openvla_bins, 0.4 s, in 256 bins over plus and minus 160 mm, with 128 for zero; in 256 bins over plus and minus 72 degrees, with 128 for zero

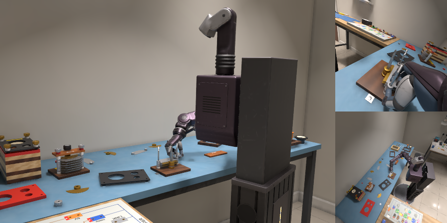R 39 216 1379, 14 97 -18, -78 0 -63, 10, tips 14 22 90, 15 53 92, 5 36 58, -8 34 52, -17 30 49. Base. Camera 455, 1 -99 -15

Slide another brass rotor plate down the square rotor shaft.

129 83 121 128 128 128 51 128 128 127 127 131 128 128 128 132 128 128 131 127 130 129 128 128 128
